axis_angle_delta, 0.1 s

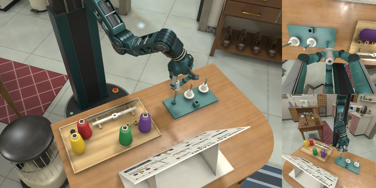R 590 135 162, 0 0 -100, -57 -82 1, 22, tips 0 -18 152, 18 10 152, -16 9 152. Camera 1064 -415 950, -50 38 -77, 59 81 1

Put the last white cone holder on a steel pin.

position: -0.1 0.8 -1.8; rotation: 0.06 -0.64 0.76 0.5; gripper: 0.7; thumb: 0.0 1.5 -0.7; index: -2.0 -1.2 -1.2; middle: 1.9 -1.0 -1.1
